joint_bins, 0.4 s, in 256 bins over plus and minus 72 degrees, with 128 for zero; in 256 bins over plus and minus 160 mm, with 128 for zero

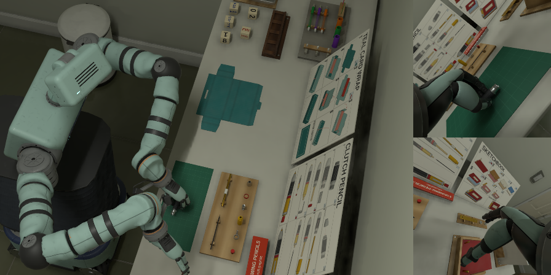R joints 118 93 -75 102 -139 108 -147, 593 -385 192, 0 0 -100, 83 -55 0, 81, tips 13 -10 103, 18 89 104, 3 90 105. L joints 130 18 -96 89 94 -83 121, 532 -148 22, 0 0 -100, -99 15 0, 10, tips 13 -26 104, 18 -49 105, 4 -49 105. Torso joints 93. Base. Camera 794 -969 1777, -11 52 -84, 97 24 2

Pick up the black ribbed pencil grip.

128 128 128 128 128 128 128 255 128 128 128 128 128 128 128 128 128 133 131 131 128 135 125 124 0 128 128 128 128 128 128 128 128 128 128 128 128 128
